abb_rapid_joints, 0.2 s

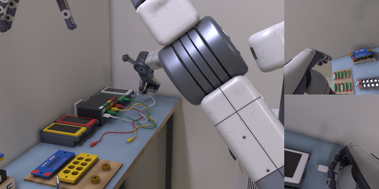R joints -5 117 -37 61 94 -56 106, 305 -887 834, 24 -17 -96, -57 -82 0, 0, tips 18 38 106, 20 53 108, 7 44 66, -10 42 59, -22 40 53. L joints 143 -14 -85 20 94 -105 35, 529 -50 1259, 0 0 -100, -100 0 0, 96, tips 15 12 123, 21 -106 124, 4 -106 125, -13 -107 122, -28 -104 102. Torso joints 466. Base. Camera 364 593 1337, -3 -95 -32, -100 4 0
T_ROB_R: MoveAbsJ [-5.2,116.7,-37.3,61.5,94.4,-56.0,105.5], vmax, fine, tool0;
T_ROB_R: g_MoveTo 0.0;
T_ROB_R: Set_thumb [17.8,38.0,106.1];
T_ROB_R: Set_index [19.6,53.4,108.0];
T_ROB_R: Set_middle [6.8,43.9,66.0];
T_ROB_R: Set_ring [-10.3,42.0,58.9];
T_ROB_R: Set_little [-21.9,40.2,53.4];
T_ROB_L: MoveAbsJ [143.1,-13.8,-85.0,19.6,94.4,-105.1,34.8], vmax, fine, tool0;
T_ROB_L: g_MoveTo 96.0;
T_ROB_L: Set_thumb [15.1,12.0,123.1];
T_ROB_L: Set_index [21.1,-105.7,124.2];
T_ROB_L: Set_middle [4.0,-106.2,125.3];
T_ROB_L: Set_ring [-12.5,-106.9,121.5];
T_ROB_L: Set_little [-28.1,-104.4,102.2];
Set_torso [465.6];
Set_base [0.0,0.0,0.0];

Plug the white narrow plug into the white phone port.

T_ROB_R: MoveAbsJ [-1.8,115.4,-38.3,61.7,93.9,-52.1,98.0], vmax, fine, tool0;
T_ROB_R: Set_thumb [18.3,40.9,104.8];
T_ROB_R: Set_index [19.9,50.6,106.5];
T_ROB_R: Set_middle [6.8,44.0,65.9];
T_ROB_R: Set_ring [-10.3,42.2,58.8];
T_ROB_R: Set_little [-21.6,40.2,53.3];
T_ROB_L: MoveAbsJ [143.2,-13.9,-85.0,19.4,94.3,-105.1,34.7], vmax, fine, tool0;
Set_base [0.1,0.0,0.0];
